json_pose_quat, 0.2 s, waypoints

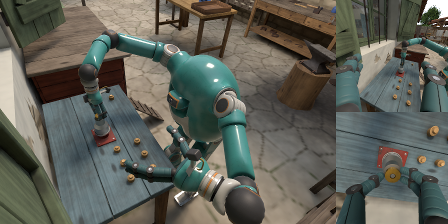R 511 -138 159, 0 1 -100, -24 97 1, 34, tips 0 -26 146, 12 25 147, -12 25 147. L 471 359 452, 35 -93 -7, -93 -36 2, 126, tips 0 75 145, 12 -74 147, -12 -74 147. Base. Camera 612 625 852, -41 -61 -68, -86 51 6
{"right": {"position": [0.511, -0.138, 0.159], "rotation": [0.001, -0.123, 0.992, 0.005], "gripper": 0.034, "thumb": [0.000, -0.026, 0.146], "index": [0.012, 0.025, 0.147], "middle": [-0.012, 0.025, 0.147]}, "left": {"position": [0.471, 0.359, 0.452], "rotation": [0.393, 0.605, -0.409, 0.559], "gripper": 0.126, "thumb": [0.000, 0.075, 0.145], "index": [0.012, -0.074, 0.147], "middle": [-0.012, -0.074, 0.147]}, "base": [0.000, 0.000, 0.000]}

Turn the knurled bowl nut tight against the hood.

{"right": {"position": [0.512, -0.138, 0.159], "rotation": [0.005, -0.368, 0.930, 0.004], "gripper": 0.035, "thumb": [0.000, -0.027, 0.146], "index": [0.012, 0.026, 0.147]}}
